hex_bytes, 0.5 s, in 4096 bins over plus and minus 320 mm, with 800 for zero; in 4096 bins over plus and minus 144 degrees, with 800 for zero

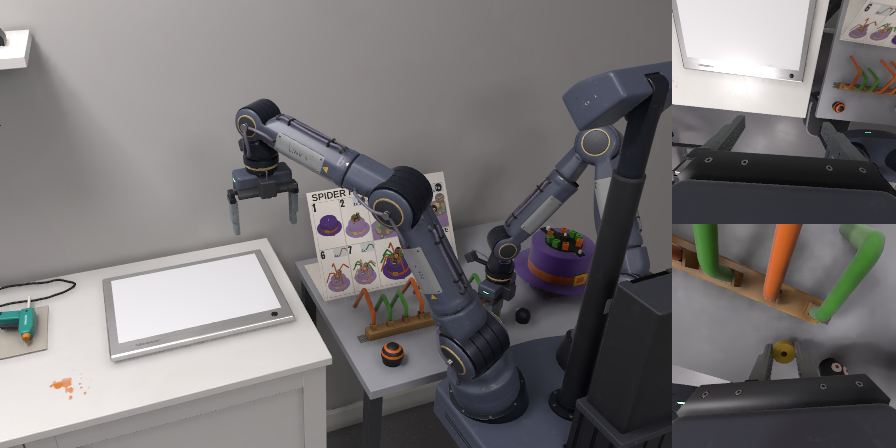R 407 1020 1306, 0 100 0, 67 0 74, 30. L -145 645 1138, 0 100 0, 93 0 38, 110. Base. Camera 1048, 0 50 87, 100 0 0

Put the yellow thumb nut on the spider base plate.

7B8A285E87FF80462CFFF7FF8037FE800800800000800800800
